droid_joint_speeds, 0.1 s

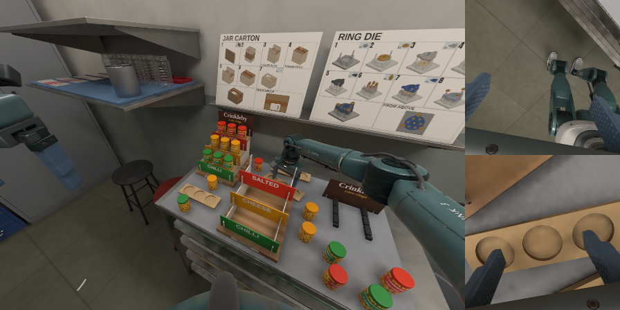R joints 77 25 -93 45 -92 76 -109, 610 -258 48, 0 0 -100, 77 64 0, 86. L joints 3 125 26 123 -46 92 -139, 296 294 393, 0 0 -100, 0 -100 0, 110. Torso joints 468. Base. Head -2 36. Camera 117 -4 562, 81 -3 -59, -4 -100 0

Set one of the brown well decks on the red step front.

[-0.07, -0.05, 0.00, -0.12, 0.00, -0.07, -0.06, 0.21, -0.01, 0.01, 0.00, 0.00, 0.00, -0.01, 0.00, 0.00, 0.000, 0.000, 0.000, 0.00, 0.00, 0.00]
